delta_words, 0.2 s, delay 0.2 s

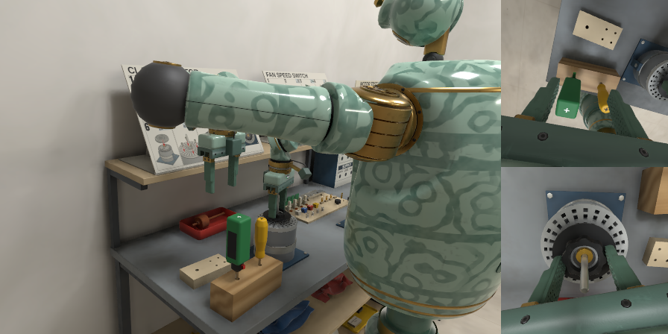R 99 400 974, 0 100 0, -48 0 -87, 54. L -54 268 795, 1 100 -1, 63 0 78, 64. Base. Camera 548, 1 27 96, 100 -5 0

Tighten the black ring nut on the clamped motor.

R right 2 near 1 cw 49 close 10 L right 1 tipaway 0 B500500500
